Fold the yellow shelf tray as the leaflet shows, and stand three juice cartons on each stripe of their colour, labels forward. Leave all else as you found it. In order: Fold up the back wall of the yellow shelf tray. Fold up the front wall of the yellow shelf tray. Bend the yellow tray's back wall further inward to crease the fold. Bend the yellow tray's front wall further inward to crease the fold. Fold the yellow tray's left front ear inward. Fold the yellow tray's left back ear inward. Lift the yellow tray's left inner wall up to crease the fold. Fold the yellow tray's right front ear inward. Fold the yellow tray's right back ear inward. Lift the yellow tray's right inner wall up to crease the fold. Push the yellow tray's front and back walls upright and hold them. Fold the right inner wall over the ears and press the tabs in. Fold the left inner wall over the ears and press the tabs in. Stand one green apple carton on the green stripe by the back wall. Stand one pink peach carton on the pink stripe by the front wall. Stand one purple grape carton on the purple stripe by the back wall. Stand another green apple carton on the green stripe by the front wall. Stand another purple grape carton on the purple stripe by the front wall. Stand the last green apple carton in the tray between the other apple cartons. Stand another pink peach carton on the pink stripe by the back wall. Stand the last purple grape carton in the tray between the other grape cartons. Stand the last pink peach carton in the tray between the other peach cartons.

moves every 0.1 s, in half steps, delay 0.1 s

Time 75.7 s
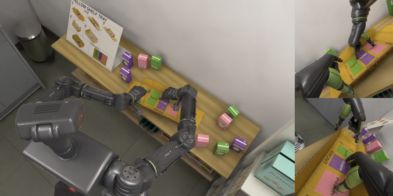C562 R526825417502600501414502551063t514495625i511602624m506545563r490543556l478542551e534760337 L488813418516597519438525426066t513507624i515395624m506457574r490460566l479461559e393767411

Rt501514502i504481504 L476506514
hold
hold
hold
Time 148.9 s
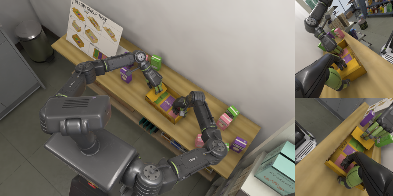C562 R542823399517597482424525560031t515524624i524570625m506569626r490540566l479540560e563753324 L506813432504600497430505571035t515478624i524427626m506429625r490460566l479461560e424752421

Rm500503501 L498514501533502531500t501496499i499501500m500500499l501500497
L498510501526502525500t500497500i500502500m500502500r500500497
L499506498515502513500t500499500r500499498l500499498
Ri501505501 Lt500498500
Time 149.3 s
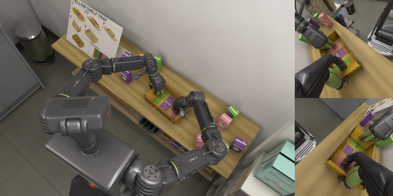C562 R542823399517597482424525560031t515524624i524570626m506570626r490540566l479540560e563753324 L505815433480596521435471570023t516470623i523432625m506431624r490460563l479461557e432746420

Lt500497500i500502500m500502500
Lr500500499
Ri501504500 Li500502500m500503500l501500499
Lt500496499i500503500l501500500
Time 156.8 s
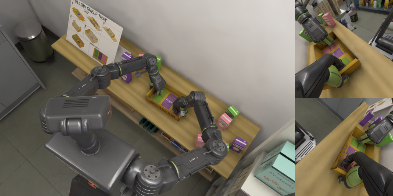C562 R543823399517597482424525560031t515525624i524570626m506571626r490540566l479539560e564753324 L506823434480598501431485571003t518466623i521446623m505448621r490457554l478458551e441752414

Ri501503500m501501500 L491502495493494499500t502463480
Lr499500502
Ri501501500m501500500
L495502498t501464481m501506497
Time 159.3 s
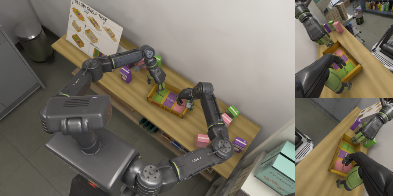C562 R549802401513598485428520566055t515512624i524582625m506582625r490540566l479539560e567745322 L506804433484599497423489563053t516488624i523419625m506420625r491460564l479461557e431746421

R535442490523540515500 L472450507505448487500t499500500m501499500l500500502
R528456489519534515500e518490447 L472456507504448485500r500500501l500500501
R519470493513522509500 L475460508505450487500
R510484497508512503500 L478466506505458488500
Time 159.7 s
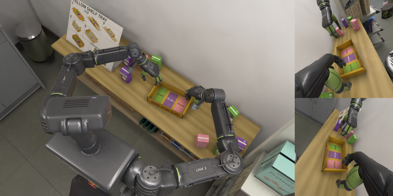C562 R555790400501600498447502584055t515512624i524582625m506582625r490540566l479539560e573742308 L501794435495600497404496529054t515488624i524419625m506419625r490460566l478461559e410743426

L486474503502470490500
L491486500500484496500
hold
R499498498
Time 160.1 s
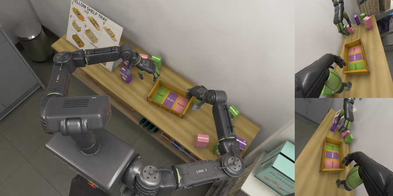C562 R556789400500600500449500586055t515512624i524582625m506582625r490540566l479539560e573742306 L498789436501600499401501510054t515488624i524419625m507419625r490460566l479461559e400740427

L499498498500500500500
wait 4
R499498498 L499500498
L500500500
hold
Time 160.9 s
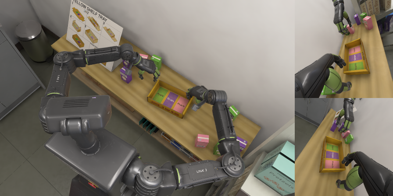C562 R556789400501600500449500586055t515512624i524582625m506582625r490540566l479539560e573742306 L498789436501600499401501510054t515488624i524419625m507419625r490460566l479461559e400740427

hold
R513500496502500499500t500497500i500502500m500503500 L495498509500490500500
R532500493503500496500t500492500i500507500m500508500 L494500523500478500500
R558502492505500493500m500507500 L488502544500462500500e492488502
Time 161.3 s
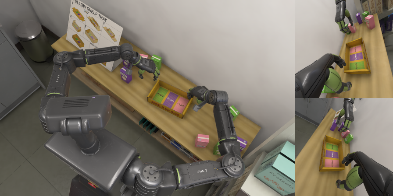C562 R559790400501600501449500586057t515511624i524583625m506583625r490540566l479539560e573742305 L498790438501600498400501505054t515488624i524419625m507419625r490460566l479461559e400740427

R583506488507500488500 L485502561500446500500
R601508484508500485500 L484502572500436500500
R607508483508500485500 L483504575500434500500
R610508484508500485500 L483504575501434502500
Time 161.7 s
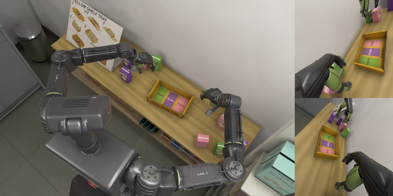C562 R578791397510599506449500586069t515505624i524589625m506589625r490540566l479539560e574742302 L495791452501600498407500464054t515488624i524419625m507419625r490460566l479461559e398738427

R610508484510500484500 L484504577501432502500
R604508485508500485500e497498512 L483504575500432500500
R591506487507500488500 L482504573500432500500
R566502490506500490500 L482506573501434502500
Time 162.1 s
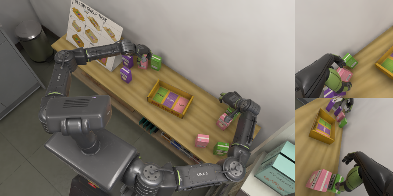C562 R603793395520597512449500586069t515505624i524589625m506589625r490540566l479539560e574743302 L492792469501600498436499423054t515488624i524419625m507419625r490460566l479461559e401738427

R539502492503500492500 L484504568501440502500e553498499
R516498497502500495500 L486502549501454502500e543496497
L491498531502470499500e532500498
L494498514502486499500e520500499
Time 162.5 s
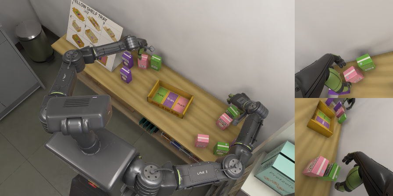C562 R611794394524596515449499586070t515505624i524589625m506589625r490540566l479539560e573743305 L490794482501600498472498404054t515488624i524419625m507419625r490460566l479461559e410738427

hold
hold
hold
hold
R496518502500496500500 L502518499501504502500
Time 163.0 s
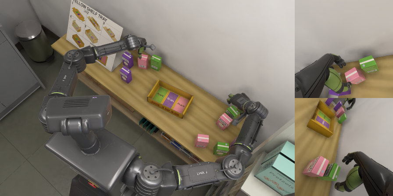C562 R611794394525596515449500586070t515505624i524589625m506589625r490540566l479539560e573743304 L489793484501600499475499403054t515488624i524419625m507419625r490460566l479461559e412737427

R495538504501492497500t500505500i500494500m500495500 L506538499503508501500t500494500i500505500m500505500
R495548504499492498500 L504548498503506501500
R496544502500496500500t500505500i500494500m500495500 L502544499i500505500m500505500
R496534500t500504500i500494500m500495500 L499534498t500496500i500505500m500505500
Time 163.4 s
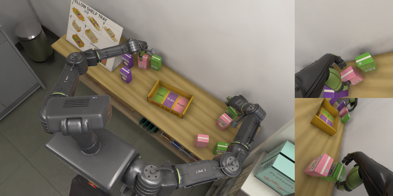C562 R611802395525596516445500584061t515508624i524583625m506585625r490540566l479539560e572746308 L491802484500600500471500404045t515483624i523423625m507423625r490460566l479461559e414741426

R496520497t500504500i500494500m500495500 L496522497t500497500m500505500
R496508497t500499500i500495500m500495500 L495510498t500497500i500504500m500505500
Ri500500501m500495500 Lt500501500i500504500m500505500
Ri500501500m500495500 Li500504500m499500500
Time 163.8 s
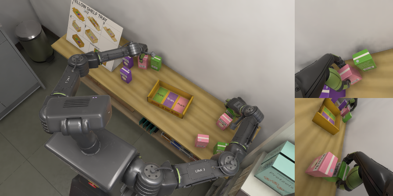C562 R611807395524596516445500584055t515509624i524578625m506579625r490540566l479539560e571749309 L491806484500600500471500404038t515481624i524427625m507428625r490460566l479461559e415744425

Rt500501500i500499500m501500500 Li500504500m500499500
Rt500506500i500497500m500499500 Lt500498500i500499500m500501500
Rt500511499i500495499m500497499r500500498l500500498 Lt501493500i500501500m500504499r500500499l500500499
Rt501513499i499494499m500495498r500500497 Lt501488498i500503499m500507498r500500497l501500497
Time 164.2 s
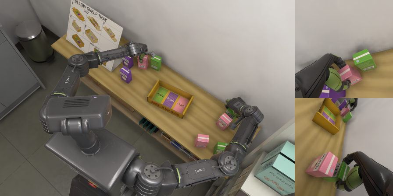C562 R611807395524596516445500584054t515509624i524578625m506578625r490540566l479539559e571749309 L491806484500600500471500404038t515482624i524429625m506429626r490460566l479461559e415744425

Rr500500497l501500497 Lt501488498i499505499
Rt501512500i499493500m500493499r500500497 Lt501488498i499506499m500507498r500500497l501499497
Rt501512499r500500497l501500498 Lr500500497l501500498
Rr500500497l500500498 Ll500500498
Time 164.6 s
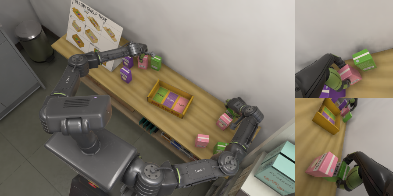C562 R611807395524596516445500584051t515511624i523577625m507577625r490540562l479539556e571749309 L491806484500600500471500404035t515480624i523430625m506430625r490460562l479460556e415744425

R497494499i500493499r500500497l500500498 Lr500500497l500500498
hold
Rt500512499r500501497l500501498 Lr500500497l500499498
hold
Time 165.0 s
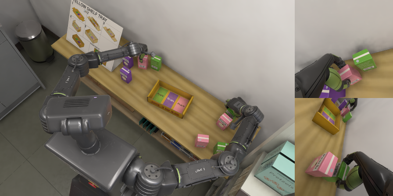C562 R611807395524596516445500584051t515511624i524576626m507577625r491540559l479540554e571749309 L491806484500600500471500404035t515480624i523430625m506430625r491460559l479460554e415744425

hold
R495486498i499494499r499501499l500501498 L497486499r499499499l500499498
R496470497 L497476499500504500500
R496446497 L496464497500518500500
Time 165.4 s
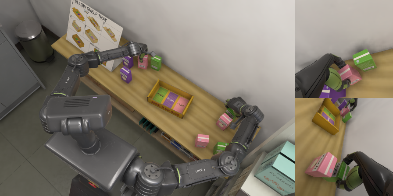C562 R611805395524596516445500584051t515511624i524576626m507577625r490541557l478541552e571749309 L491805484500600500471500404035t515480624i523430625m506430625r490459557l478459552e414744426

R496426497r500502499e511466495 L495456494500534500500t500489498r500499499
R497402499e512454497 L493448490500548500500
R492386502 L487444486500556500500
R471390510500496500500 L482444477499562498500r500498499e458478505
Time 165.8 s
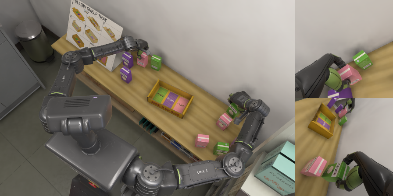C562 R611788395525596516445500584051t515511624i524576625m507577625r490543556l478541551e573742306 L490796482499600500445500416035t515480624i523430625m506430625r490458556l478459551e408740427

R449408523500490500500 L478446473499564498500e456478501
R420440537500486500500 L476448469500564500500
R398470547500484500500 L474454466498564501500
R389488552500484500500 L473460462498564501500
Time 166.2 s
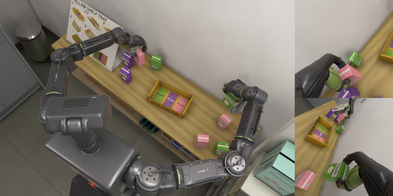C562 R597772401523596518439500579051t515511624i524576625m507577625r490543556l478541551e574734307 L485785476500600500413500451035t515480624i523430625m506430625r490457556l478459551e398735427

R389494550500486500500 L471462459498564501500
R389498550500486500500e489498541 L469466455498566501500
R390500549500484500500 L468468453500566500500
R390502549500484500500 L467474451498564501500
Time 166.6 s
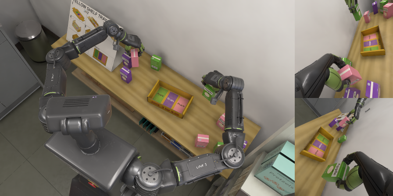C562 R573772413521596520430501572051t515511624i524576625m507577625r490543556l478541551e573735313 L479777468500600500400500499035t515480624i523430625m506430625r490457556l478459551e393735427

R390506549501484502500 L467476451498564501500
R390508549503484501500 L466480450498564501500e508494503
R390506549502484499500 L466484448498564501500e508492503
R392506548500484500500 L464490449499564503500e510494502
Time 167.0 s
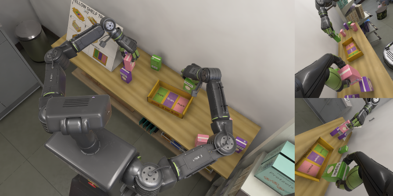C562 R549774425519595523422500562051t515511624i524576625m507577625r490543556l478541551e568737325 L472773457501600500411500546035t515480624i523430625m506430625r490457556l478459551e392735427

R394506547501486502500 L464496449499564503500
R398510546500486500500 L465502446499566503500
R407508541500486500500e450498562 L467506447499564503500
R430502530503490501500 L469512451499562503500
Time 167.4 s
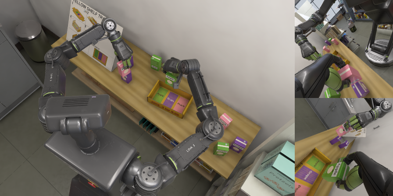C562 R526776436516596524415501553051t515511624i524576625m507577625r490543556l478541551e558738339 L464773447501600500443500582035t515480624i523430625m506430625r490457556l478459551e392734427

R459500516503494501500 L471516454499556503500
R482498504 L481514465499542503500
L489508478499526503500
L495504489498512501500
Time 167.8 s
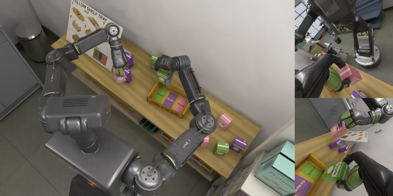C562 R518777440515596526413500550051t515511624i524576625m507577625r490543556l478541551e553737346 L459776439500600500477500597035t515480624i523430625m506430625r490457556l478459551e393736427

hold
hold
hold
hold
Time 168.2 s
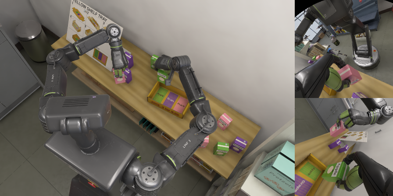C562 R518777440514596526413500550051t515511624i524576625m507577625r490543556l478541551e553737346 L458777439500600499480501598035t515480624i523430625m506430625r490457556l478459551e394737427

hold
hold
L502496495
R502498495 L504494494
R504498494
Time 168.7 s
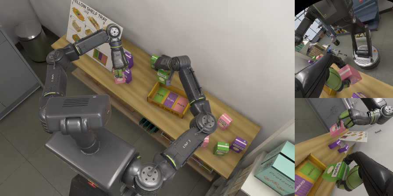C562 R518777440514596526413500550051t515511624i524576625m507577625r490543556l478541551e553737346 L458777438500600499479501598035t515480624i523430625m506430625r490457556l478459551e394737427

hold
hold
hold
R500516496
R500536496497500499500
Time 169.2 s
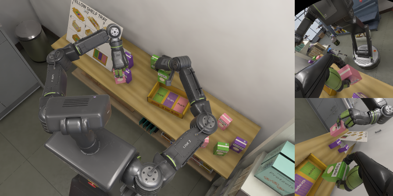C562 R518777439514596526413500550051t515511624i524576625m507577625r490543556l478541551e553738345 L459776438500600499479501598035t515480624i523430625m506430625r490457556l478459551e394737427

R500550496
R500552496
R502550495
R500542496
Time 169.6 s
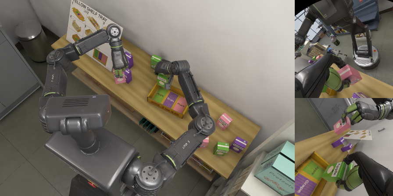C562 R518787439515596524413501550051t515511624i524576625m507577625r490543556l478541551e552743345 L459776438500600499479501598035t515480624i523430625m506430625r490457556l478459551e394737427

R500546500
R501552506
R499548507e479518512
R498540505
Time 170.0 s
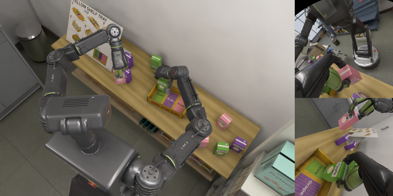C562 R518799440515596525413501550051t515511624i524576625m507577625r490543556l478541551e549749346 L459776438500600499479501598035t515480624i523430625m506430625r490457556l478459551e394737427

R500526500t499512499i500494499
R500516496
R500506496
hold
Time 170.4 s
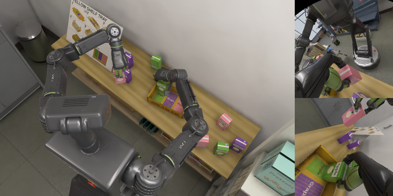C562 R518806441515596525413501550051t514511624i524576625m507577625r490543556l478541551e547752346 L459776438500600499479501598035t515480624i523430625m506430625r490457556l478459551e394737427

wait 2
R501498497t500506500i500497500m500497500
R501500497t501500500i500500501m500499500
Rt500498500i500502500m500502500
R500498496t500496500i500504500m500504500
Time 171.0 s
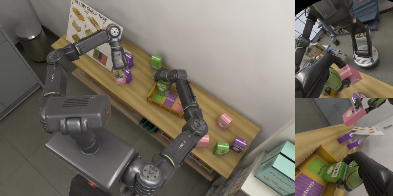C562 R518806441515596525413501550052t514510624i524577626m507577626r490543556l478541551e546752347 L459776438500600499479501598035t515480624i523430625m506430625r490457556l478459551e394737427

R500488496i500505499m500505500
R501476497498502501500t500501500i500501500m500501500
R503460496499508503500t500504500i500501500m500501500r500498502l500499502
R502446495499518503500t501505500r500498506l500498505
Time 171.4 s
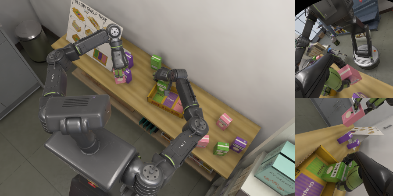C562 R518804441515596524414501550059t514507624i524581625m507581625r490543556l478541551e547751347 L459776438500600499479501598035t515480624i523430625m506430625r490457556l478459551e394737427

R513442489498530501500
R523444484497540504500
R525462483497534504500t500501500r500500502l501500502e525472483
R520480486499522503500r500500502
